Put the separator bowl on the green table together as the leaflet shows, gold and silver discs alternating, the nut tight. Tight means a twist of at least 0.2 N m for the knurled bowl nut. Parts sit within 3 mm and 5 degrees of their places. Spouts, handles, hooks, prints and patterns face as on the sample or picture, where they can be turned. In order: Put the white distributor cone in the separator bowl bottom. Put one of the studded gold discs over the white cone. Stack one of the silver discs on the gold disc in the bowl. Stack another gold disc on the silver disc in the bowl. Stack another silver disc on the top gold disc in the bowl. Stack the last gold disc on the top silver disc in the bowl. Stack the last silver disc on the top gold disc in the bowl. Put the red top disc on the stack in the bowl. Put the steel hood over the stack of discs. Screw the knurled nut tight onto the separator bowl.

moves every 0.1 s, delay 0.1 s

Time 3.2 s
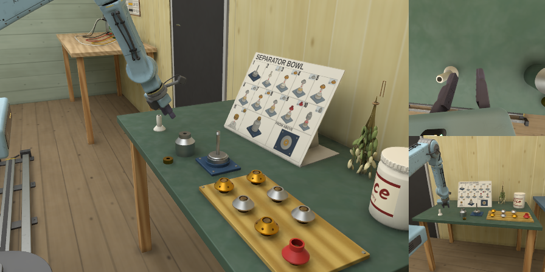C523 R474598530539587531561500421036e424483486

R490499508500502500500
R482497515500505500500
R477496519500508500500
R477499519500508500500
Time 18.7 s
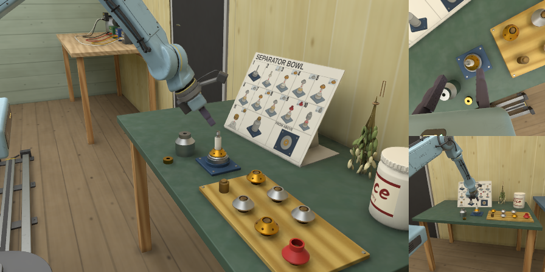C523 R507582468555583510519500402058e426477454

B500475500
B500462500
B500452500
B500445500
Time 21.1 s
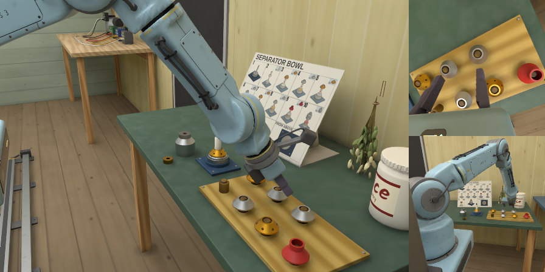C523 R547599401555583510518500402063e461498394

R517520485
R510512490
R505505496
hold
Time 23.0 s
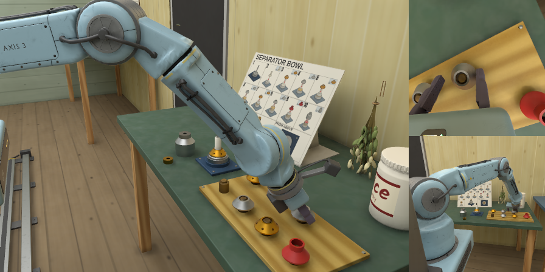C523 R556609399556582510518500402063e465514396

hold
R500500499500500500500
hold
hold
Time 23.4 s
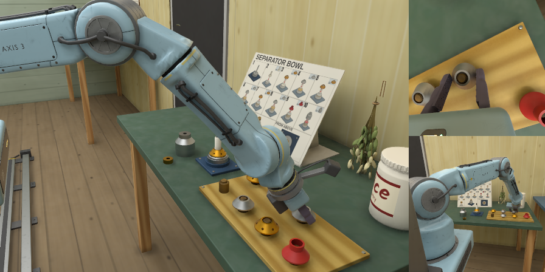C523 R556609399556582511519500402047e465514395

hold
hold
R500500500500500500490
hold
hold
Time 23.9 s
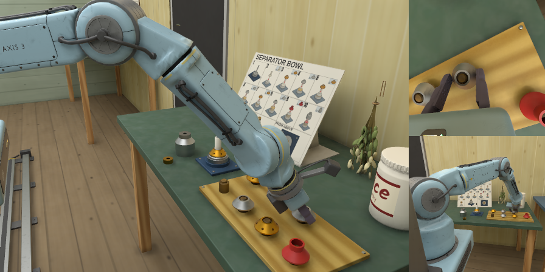C523 R556609399556582511519500402046e465514395

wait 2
R500494501
R499486503
R495474509500499500500
R489468517500498500500
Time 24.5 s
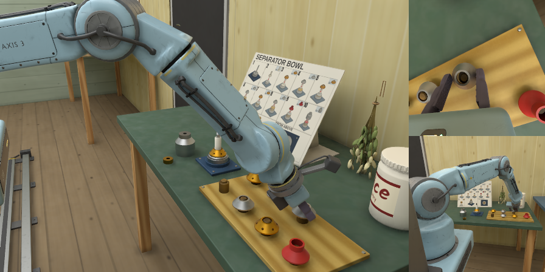C523 R555605400556582511519500402046e464508396

R484467527500496500500
R480471535500494501500
R478476540500493501500
R477480542500493500500
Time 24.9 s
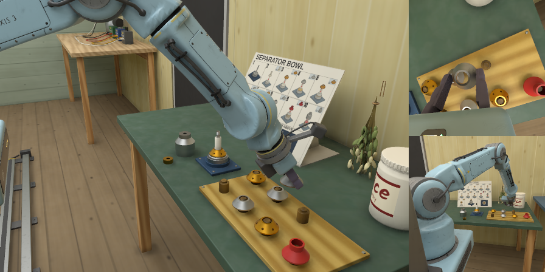C523 R548591413555582515526500403046e459492401

R476485543500493500500
R475488544500492500500
R475491545500492500500
R475493545500493500500
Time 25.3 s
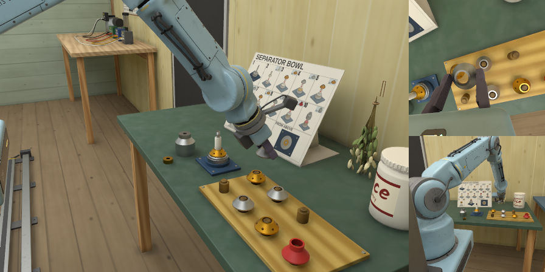C523 R537585432553582521537500407046e454483407

R474495545500493501500
R474497545500493501500
R475500545500493500500
R475503545500493500500
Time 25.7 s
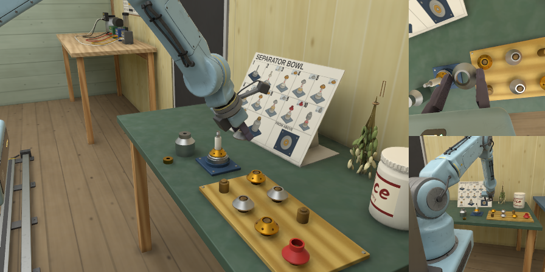C523 R526583451550582527547500412046e451479416

R476507543501494500500
R480510536500495500500
R486513524500497500500
R493512513e503508508
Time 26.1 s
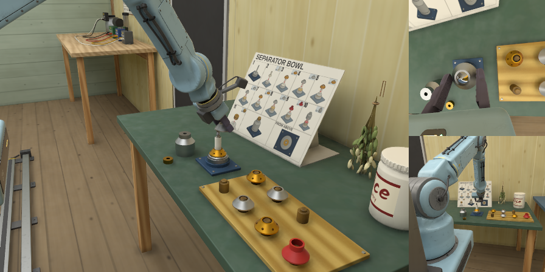C523 R516586468548582531554500416046e450481423

R498507504e502504504
Re500501502
hold
hold
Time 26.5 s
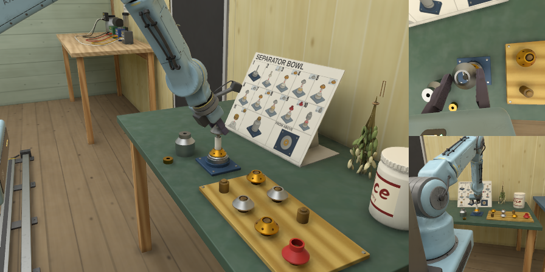C523 R515589470548582531554500416046e451482424

hold
hold
hold
R499506499
R498512499
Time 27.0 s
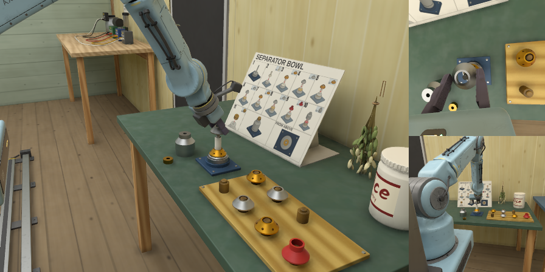C523 R515590470548582531554500416046e451482424

R499517499
R500520500
R500523500
R500523500500499500500
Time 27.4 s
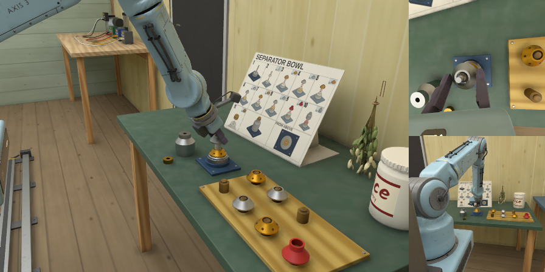C523 R515598470548582531554500416046e455489422

R499519500
R500514499500500500512
R500507500
hold
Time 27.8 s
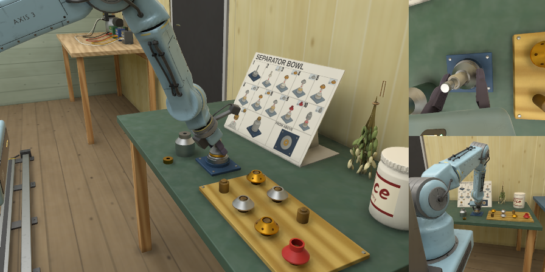C523 R515605470548582531555500416056e458495421

hold
R500500500
hold
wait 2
R496497495
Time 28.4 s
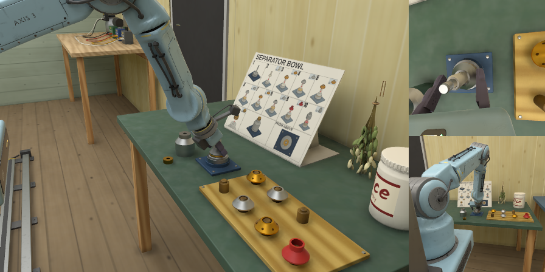C523 R515605470548582531555500416058e458495421

R492494488
R490490479500502500500
R490488471500505500505
R500489465500509500500
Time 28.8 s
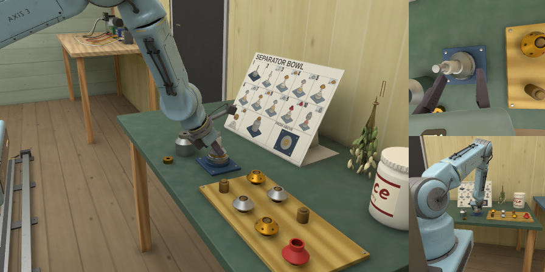C523 R511601461549582530552500414061e457489413

R514493461500513501500
R528499460500516501500
R536503461500517501500
R539508468500515501500
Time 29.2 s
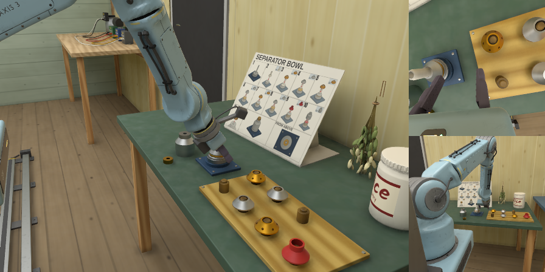C523 R521600444553583518532501405063e457489410

R536511475500513500500
R526512483499509500500
R514511491
R505506497
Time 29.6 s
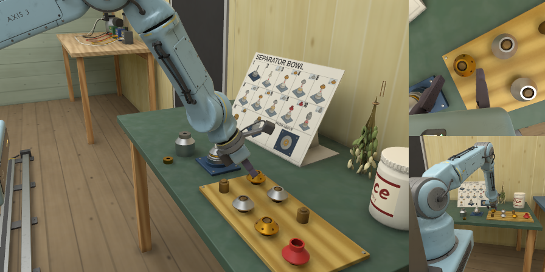C523 R533605437554583511519500402063e459496415

hold
hold
hold
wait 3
R501504500
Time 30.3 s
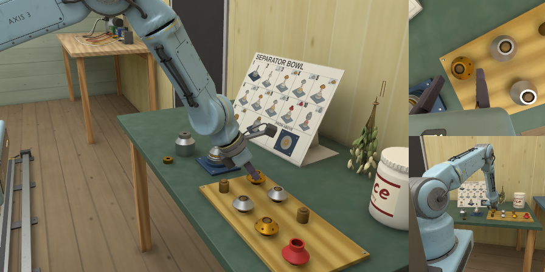C523 R533605436555583511519500402063e459496415

R502509500
R504510502
R506508505
R507505507
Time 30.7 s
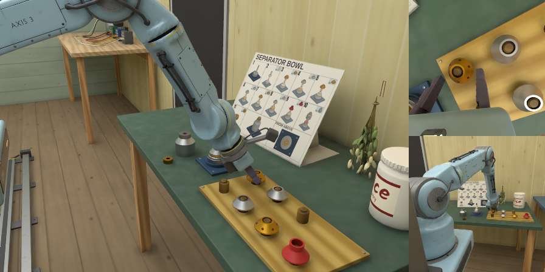C523 R535609437555583511519500402063e461500416

R506503507
R504500504
hold
hold
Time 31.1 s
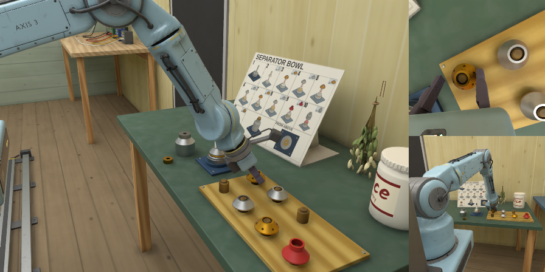C523 R536609439555583511519500402063e461502420

R500500499500500500477
hold
hold
hold
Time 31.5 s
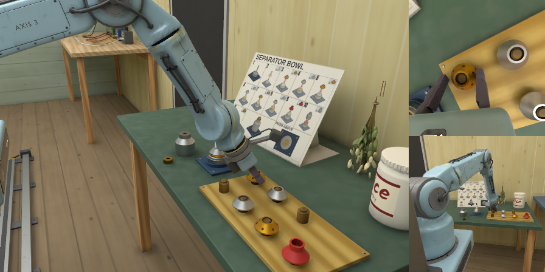C523 R536609439555583511519500402047e461502419

hold
hold
hold
R500500500500500500490
hold
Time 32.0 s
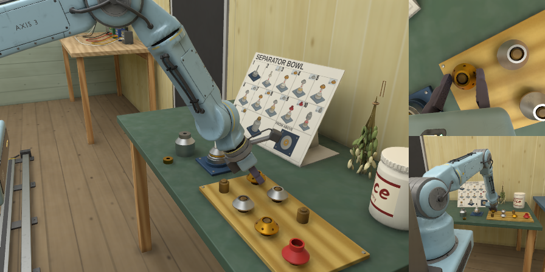C523 R536609439555583511519500402047e461502419

hold
hold
hold
R500492501
R498482503
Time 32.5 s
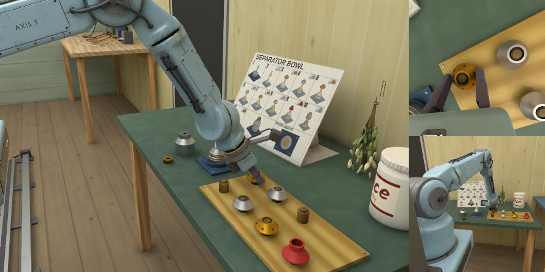C523 R536609439554583511519500402046e460501420

R493469509
R487462516500501500500
R480460526
R474465533
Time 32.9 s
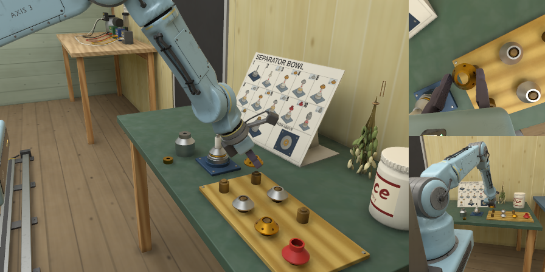C523 R532595444555583510518500402046e453487428

R471474538500500500500
R469482540
R470493538
R474502534
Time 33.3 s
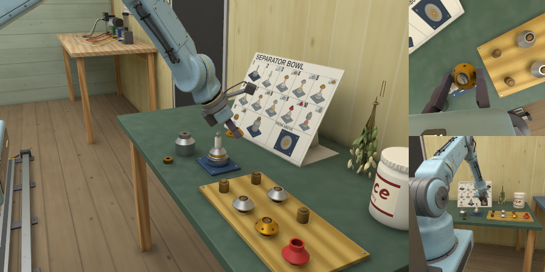C523 R520585461555583511519500402046e442478442

R483510523e493504518
R492513511e501507507
R498509504e504505500
Re502502499
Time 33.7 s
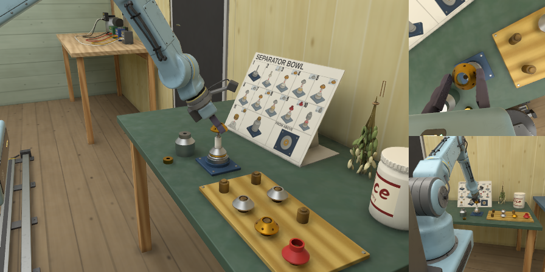C523 R513589469555583510518500402046e440480446

hold
hold
hold
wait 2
R499505499
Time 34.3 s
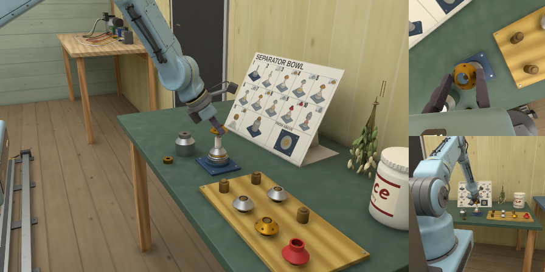C523 R513589469555583510518500402046e440480446

R499511499
R500517499
R500521500e512514495
R500523500e512516496
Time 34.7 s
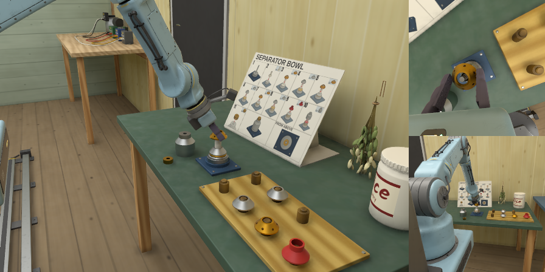C523 R513596469555583510518500402046e445484444

R500521500e511515495
R500517500e509513496
R500513500500500500512e507510497
R500507500e504505498
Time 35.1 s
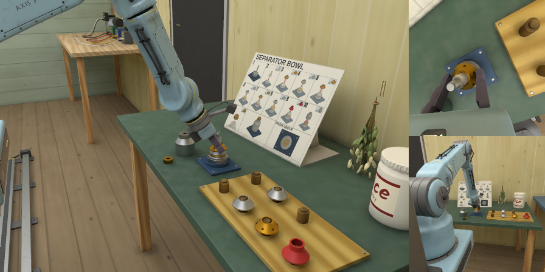C523 R513604469555583510518500402049e449490443

Re501501499
hold
hold
hold
R494497496
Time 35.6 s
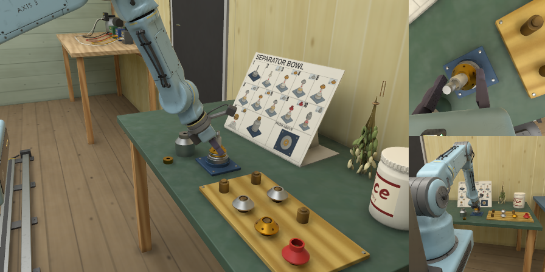C523 R513604469555583510518500402058e449491443

R489494491
R486490483
R488490475500500500505
R497491463
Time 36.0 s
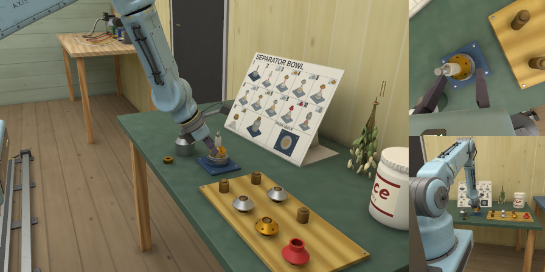C523 R508600462555583510519500402059e449485434

R508493454
R519497452
R525500452
R529503455
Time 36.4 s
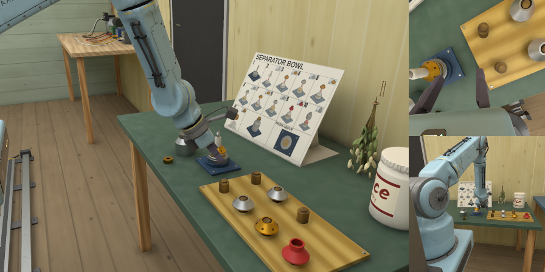C523 R514599442555583510519500402063e454484416

R533503456
R535506460
R537508462
R537509468
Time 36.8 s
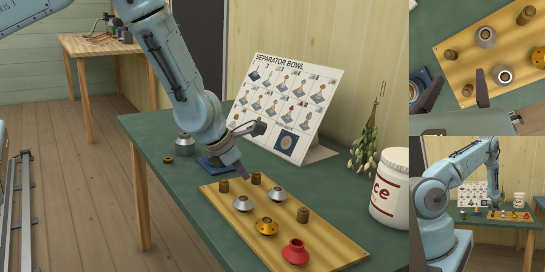C523 R530601424555583511519500402063e458491404

R537510473
R528509483
R518507493
R509504499
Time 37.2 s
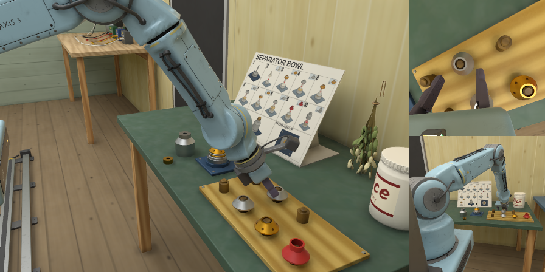C523 R542605416555583511519500402063e462500402

hold
hold
hold
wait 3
R500504500
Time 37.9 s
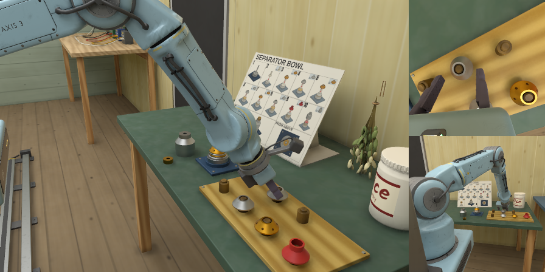C523 R543605416555583511518500402063e462501402

R501508501
R505509503
R507508505
R507505507
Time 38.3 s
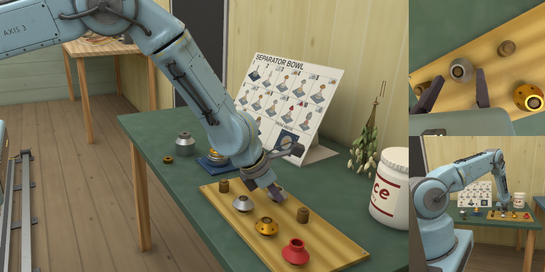C523 R544609417555583511518500402063e463505404

R506501507
R504500504
hold
hold
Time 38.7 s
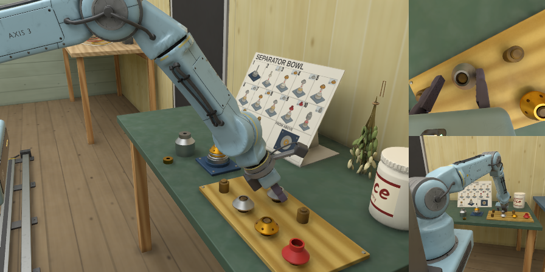C523 R546609419555583511518500402063e464506406

R500500501500500499478
hold
R500500500
hold
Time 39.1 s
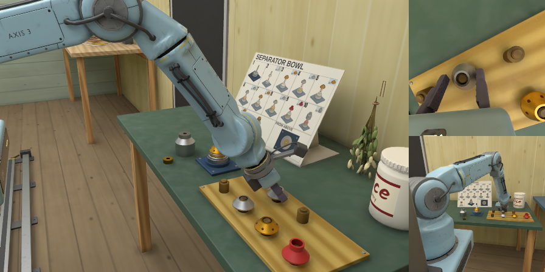C523 R546609419556582511518500402047e464506406

hold
hold
hold
R500500500500500500490
hold
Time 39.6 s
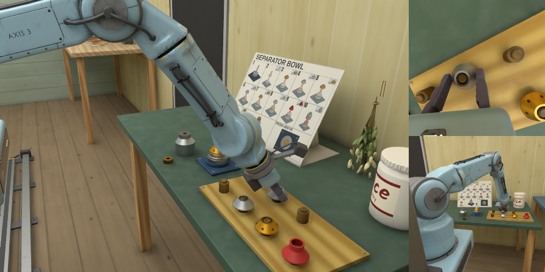C523 R546609419556582511518500402047e464506406

hold
hold
hold
R499493500
R498483502
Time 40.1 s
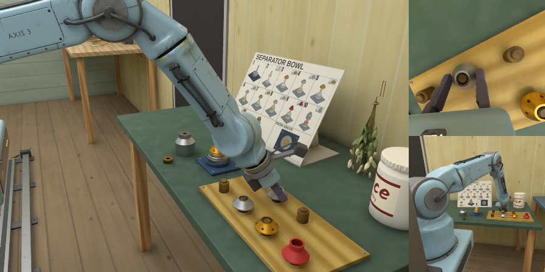C523 R546609419556582511518500402046e463505406

R495470507500499501500
R491461515500498501500
R485459524500497500500
R480463531500496500500
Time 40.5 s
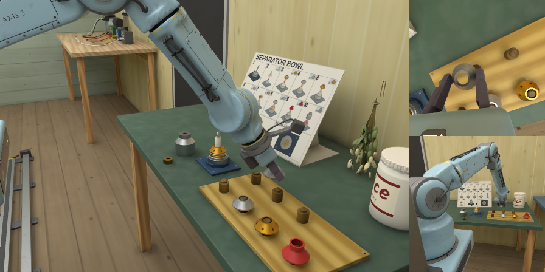C523 R542593425555583512521500402046e458492411

R476469538500495500500
R474474542500495500500
R473482544500495500500
R472488545500495500500
